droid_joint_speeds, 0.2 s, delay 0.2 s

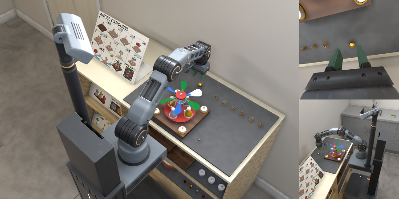R joints -7 50 65 0 66 7, 636 69 135, -2 0 -100, -1 100 0, 41. Torso joints 496. Base. Camera -457 -639 1421, 46 46 -76, 69 -72 -2

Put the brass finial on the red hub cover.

[0.00, 0.25, -0.16, 0.03, -0.12, -0.17, 0.56, 0.000, 0.000, 0.000, 0.00]
